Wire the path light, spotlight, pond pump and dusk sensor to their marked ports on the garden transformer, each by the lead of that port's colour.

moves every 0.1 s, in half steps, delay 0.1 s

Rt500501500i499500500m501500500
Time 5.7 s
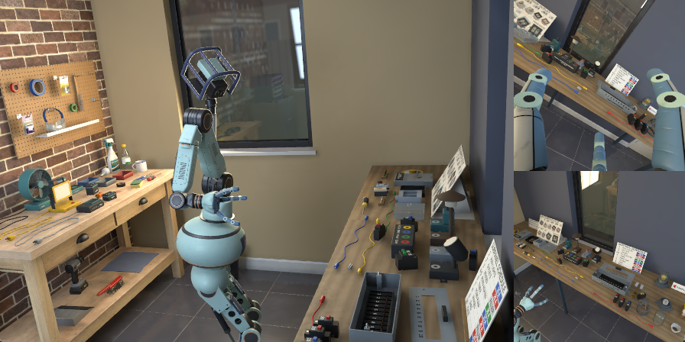C515 R466656714597507478479494403142t500418647i571541647m429541647e428576762

R516500500504492505500t500512500i490494500m510494500
R542498498512478511500
R573498499518464521500t500511500i491495500m509495500
R599498507524454531500t500507499i491495499m509495499
R612496516526454540500t500506500i491495500m509495500
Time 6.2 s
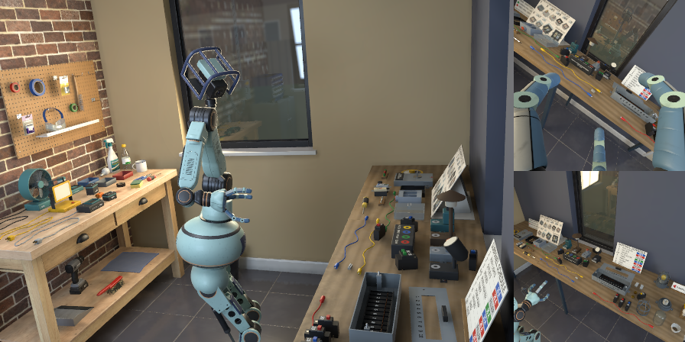C515 R480657715597522505504506400120t500432647i559534647m441534647e437575763

R615496527528456545500t500505500i491495500m509495500
R613494540523464549500t500506500i490494500m510494500
R610494549518470551500t500507500i490494500m510494500
R606494561513478551500t500508500i490494500m510494500
R599494569509484550500t500508500i490494500m510494500
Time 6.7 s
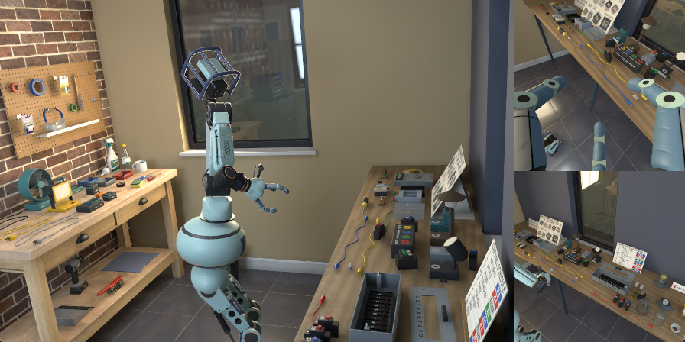C515 R510656727571557542526534410091t500442647i544526647m456526647e453573773

R594490577504490550500t500508500i490494500m510494500
R588490585499494547500t500508500i490494500m510494500
R579488594494500545500t500508500i489494500m511494500
R569484598489506540500t500511500i489494500m511494500
R561480605485512535500t500512500i489494500m511494500
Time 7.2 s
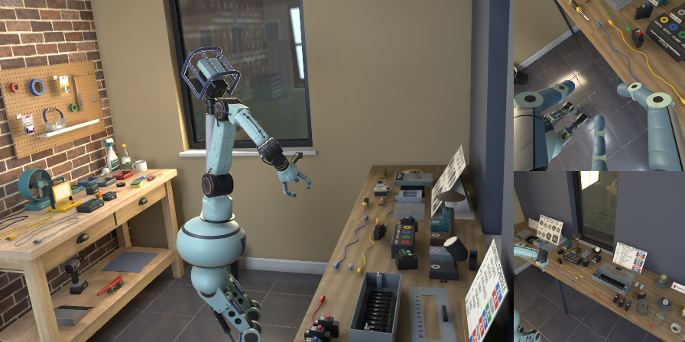C515 R532654752537582543512541410060t500454647i530517647m470517647e459570788

R551476610484516530500t500512500i489494500m511494500
R537470612481520522500t500512500i489493500m511493500
R523464611481522514500t500513500i493496500m507496500
R508454610481526505500t500513500i495497500m505497500
R495448605481528497500t500513500i496498500m504498500
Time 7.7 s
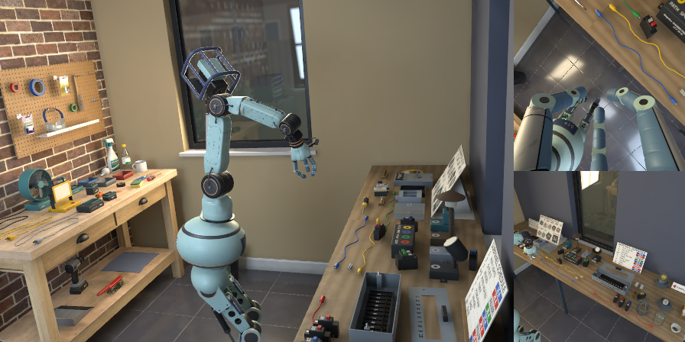C515 R541646781526594521488525404028t500474647i517510647m483510647e447566803

R478438598486530488500t500505498i492495497m508495497
R463428587492530477500t500515492i478487486m522487486
R449420572499530470500t500506498i492496496m508496496
R438416555503530465500t500515495i486492491m514492491
R442426534507526467500t500517491i480490484m520490484
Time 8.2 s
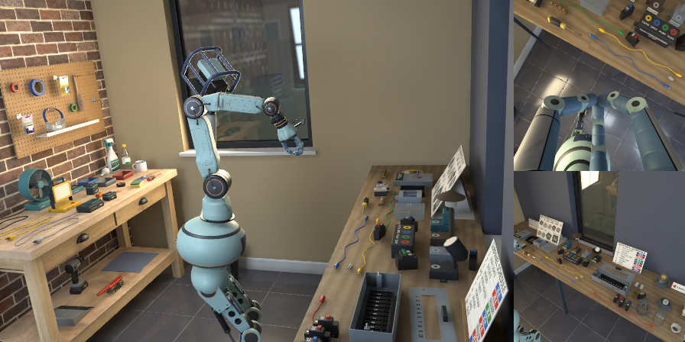C515 R531626802549587503466522409000t500489643i506502642m494502642e413568806

R454442518507520474500t500497502i503503502m497503502
R474466506504512484500t500492504i510507505m490507505
R490488501
R500500500501502498500
Rt500499501
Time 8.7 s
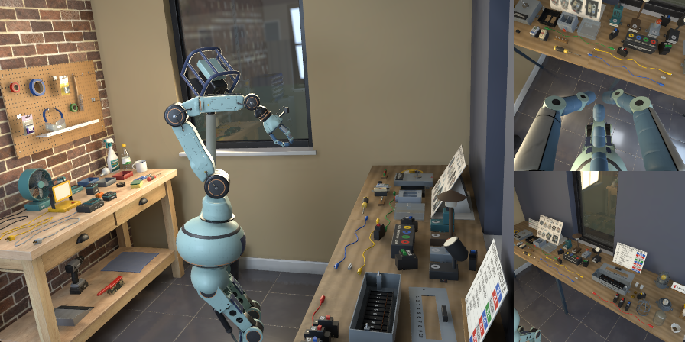C515 R524618805561579500461530413017t500483646i515508646m485508646e399573803

R500500500
Ri499500500m501500500 B503499498
Ri499500500m501500500 B512497491
B524493482
B536489474
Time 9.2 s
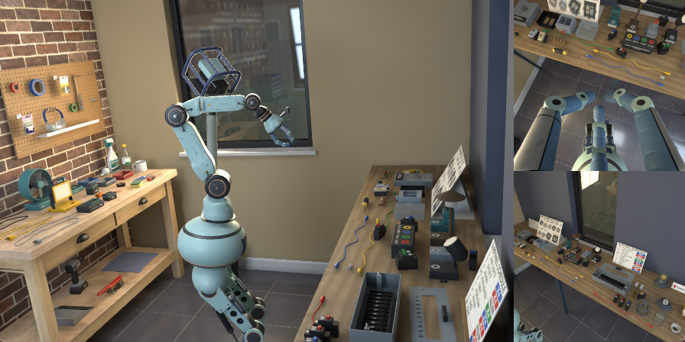C515 R530617800561579498457531415017t500483647i514508646m486508646e404573803

B545486467
B552484461
B558482456
B561480454
B561480454
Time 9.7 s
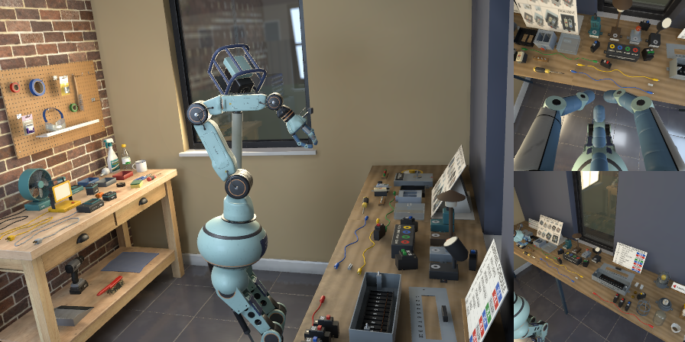C515 R556618778560579489446531422017t500483647i514508646m486508646e432573798

B559481456
B554483459
B547485464
B539488470
B529491478
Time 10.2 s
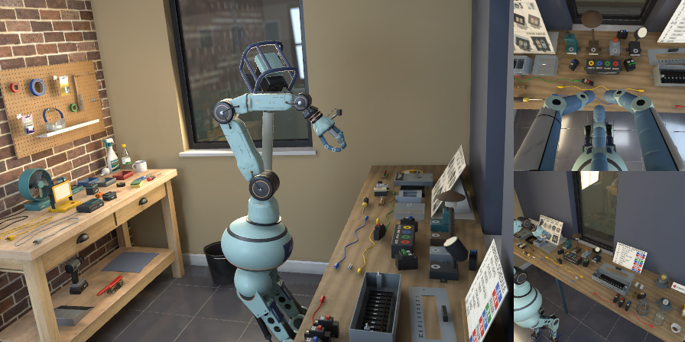C515 R579618751558579481435531430017t500483647i514508646m486508646e459573790

R495498502500500500500 B518495486
hold
hold
hold
R500500500
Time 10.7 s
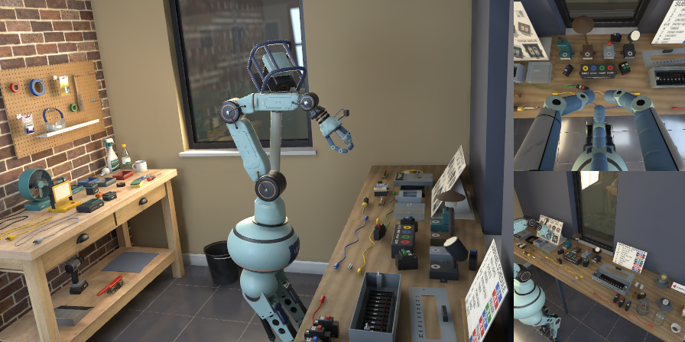C515 R581617747557579479433531432017t500483647i514508646m486508646e464573788

hold
hold
hold
R501502503
R508520511503494506500
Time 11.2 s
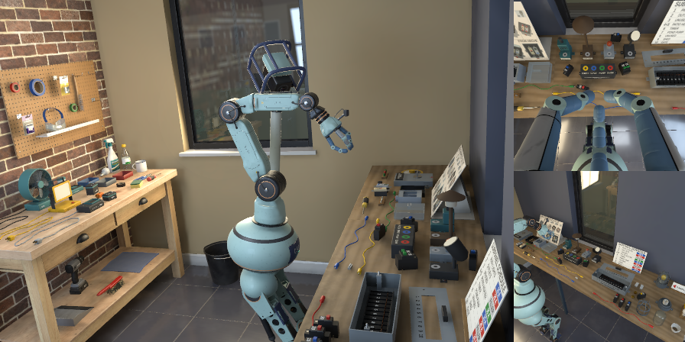C515 R582618747557579479433530432017t500483647i514508646m486508646e464573788

R518544521508486511500
R531568535512478516500
R538586546516472520500
R541596550520470522500
R542596548523468520500
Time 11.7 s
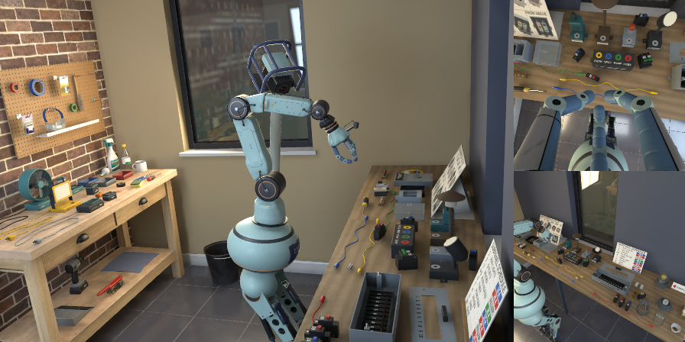C515 R590637758546589500444529423017t500483647i514508646m486508646e478568782

R541598550528468515500
R541598550530470512500
R541598550531470510500
R541598550531472506500
R541598550531476501500
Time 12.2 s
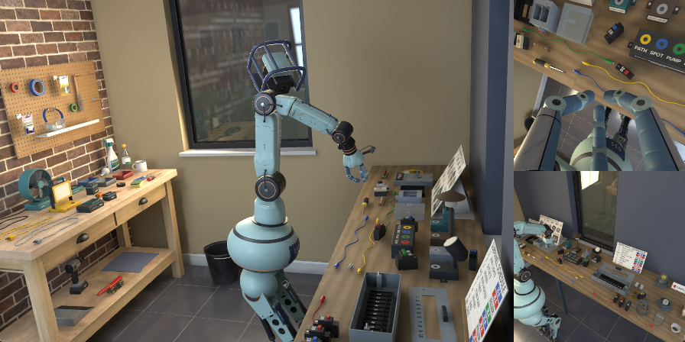C515 R600664773530588535462545419017t500483647i514508646m486508646e508566773

R538598551531480501500
R538598551529482498500
R540600552525484496500
R541602550523488495500
R537602548521490495500
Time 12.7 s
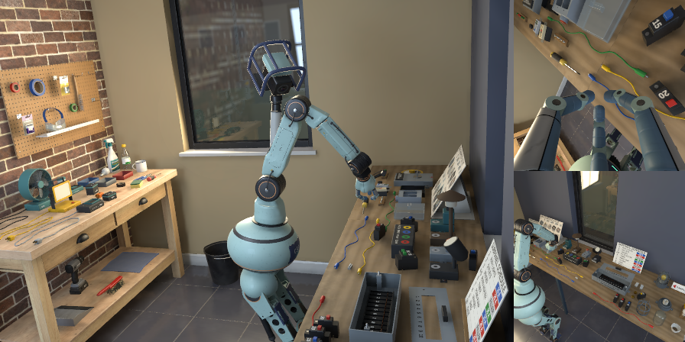C515 R611691787523576561475565428017t500483647i514508646m486508646e541577763

R534602546516490495500
R531598542511492497500
R524578531507496499500
R516558520504498500500
R508530511
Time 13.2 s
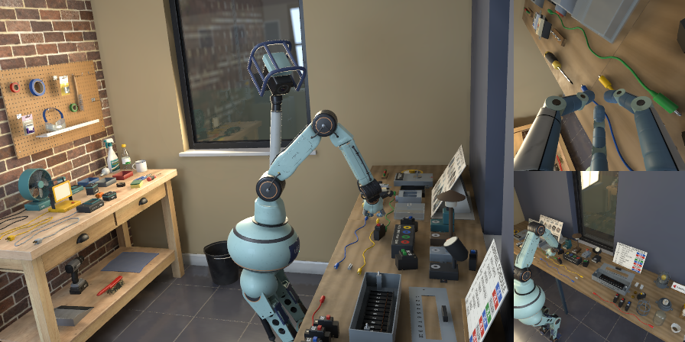C515 R618714797520570569480572433017t500483647i514508646m486508646e563594761

R503508504
hold
hold
R508516511500508500500
R513532521500514500500
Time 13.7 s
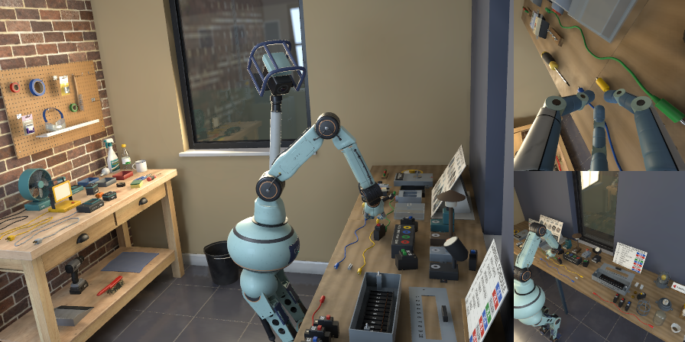C515 R619716798522569569479572434017t500483647i514508646m486508646e565595761

R512532523500510500500
R506526517
R504518509501502498500
R502514505
R501510503
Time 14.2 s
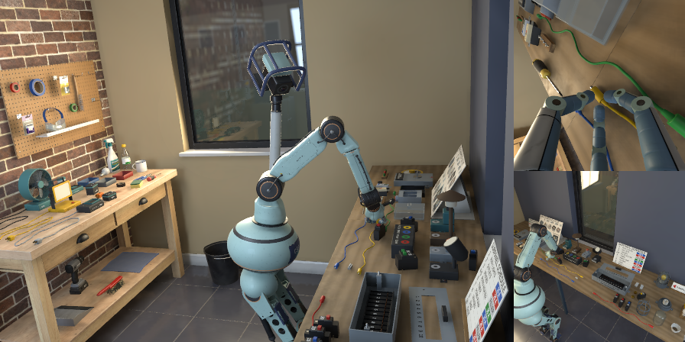C515 R621723802525569568476572435017t500483647i514508646m486508646e569600763

R500508500
R500504500
hold
hold
Ri486493493m515493493
Ri485492491m515492491
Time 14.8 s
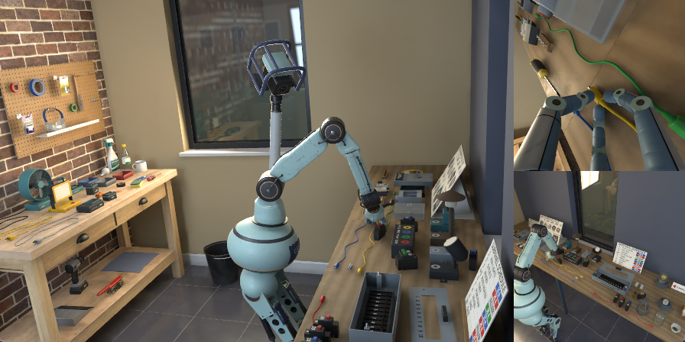C515 R621723802525569568476572435016t500483647i514507646m486507646e570600763

hold
Ri490497494m510497494
Ri490499495m510500495
Ri490500495
hold
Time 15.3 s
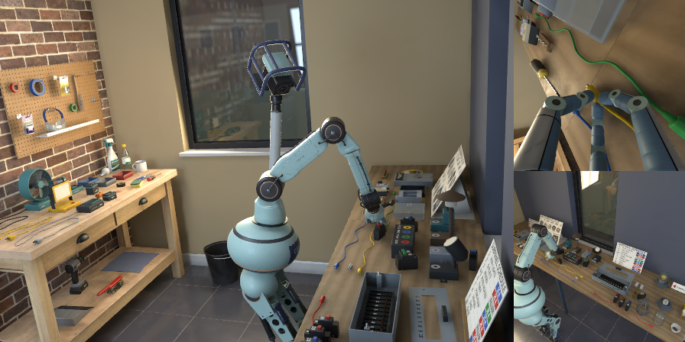C515 R621724802525569568476572435008t500483647i509502643m491502643e570600763

hold
hold
R503476495496496498500
R503450490493492496500
R505426487482480492500
R507416483472468489500
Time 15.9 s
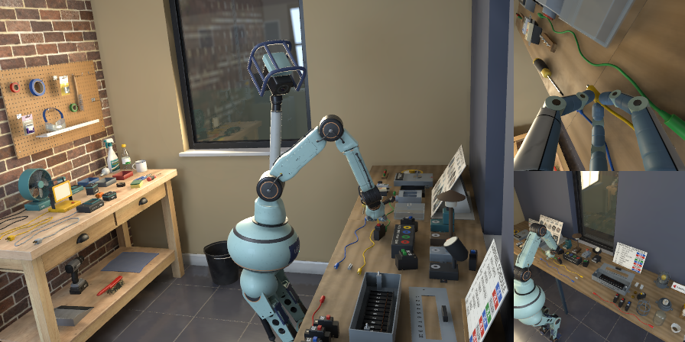C515 R621717801524571566480570431008t500483647i509503643m491503643e563593764

R509418484464462487500
R508426482458462488500
R509436480456466489500
R511440476453468486500
R511448472453472486500
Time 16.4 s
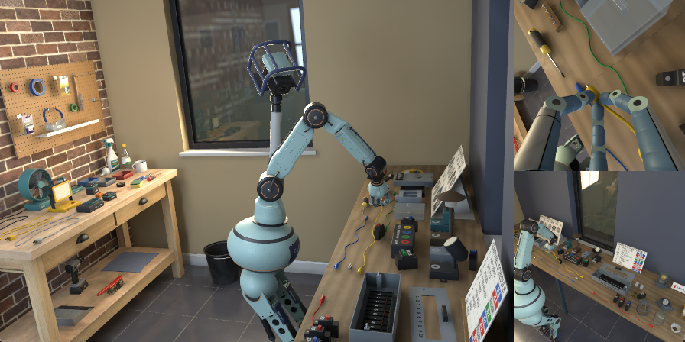C515 R623697795514589542514540410008t500483647i509503643m491503643e549581771

R511454467452474487500
R511464463452478487500
R512470458453480486500
R512476454453480486500
R513484452453482486500
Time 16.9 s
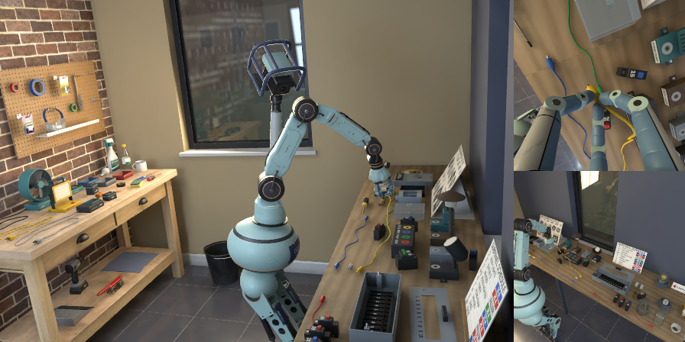C515 R626686784522598504538496408008t500483647i509503643m491503643e541576775

R516490450455482487500
R517494445457482487500
R516500442459482487500
R515504440461482488500
R517506436463484489500
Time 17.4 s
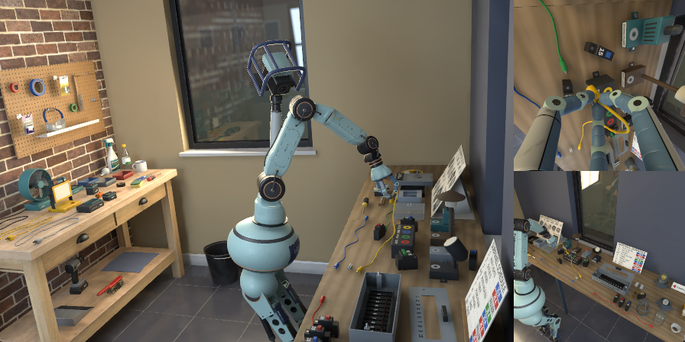C515 R631684769536589472550457425008t500483647i509503643m491503643e540576776

R520510431466484488500
R525526429471486491500
R528542433475488495500
R522552455
R512552479496498500500
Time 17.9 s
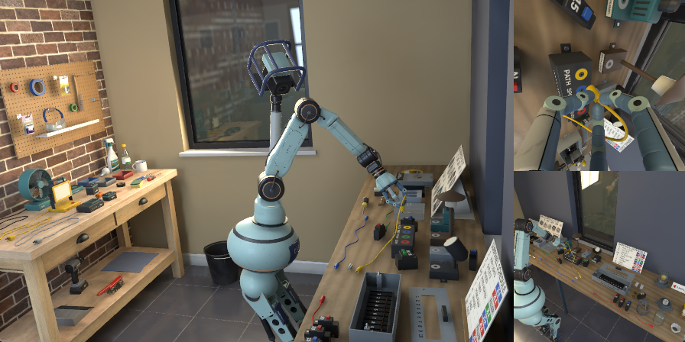C515 R638690751547576456554435446008t500483647i509503643m491503643e549581774

R503532495
R498512499
hold
hold
R500510496
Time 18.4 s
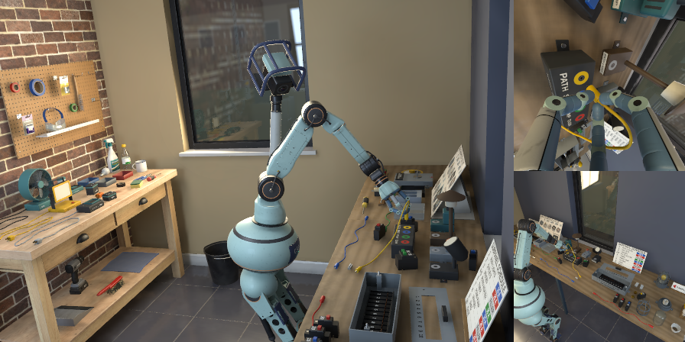C515 R639695749547576455554435447008t500483647i509503643m491503643e552583773

R501520494
R500524496
R500520500
R499516502
R500510500
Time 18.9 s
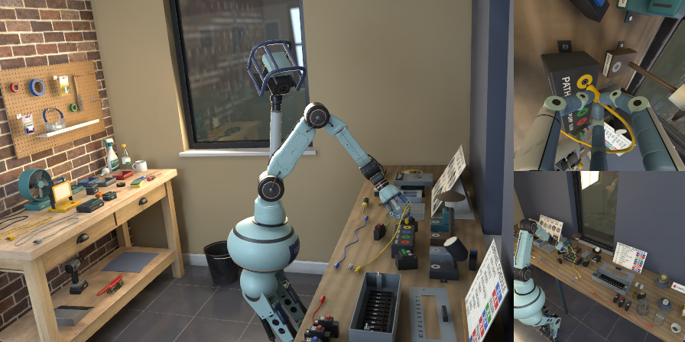C515 R639701749547576455554435447008t500483647i509503643m491503643e555585773

R500508496
R502510492
R500510496
R499510502
R498514504
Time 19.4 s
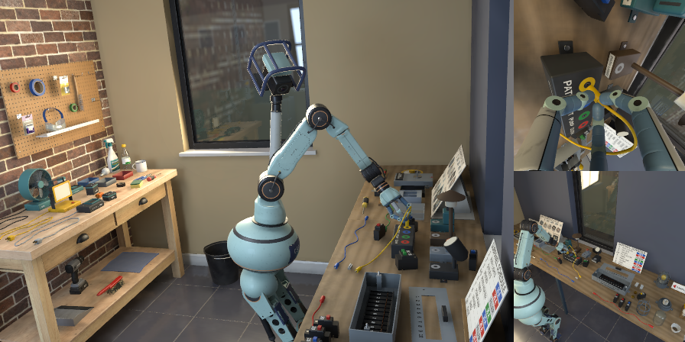C515 R639703748547576455554435447008t500483647i509504643m491504643e557586773

R498516504
R496518503
R498520504i490495494m510496494
R498522504i490493494m510494494
R499522502
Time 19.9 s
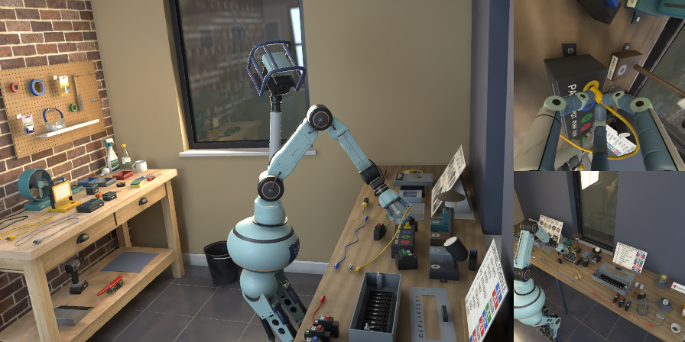C515 R638705748548575455554434447011t500483647i510508644m491507644e558587773

hold
Ri492495496m510494495
hold
hold
hold
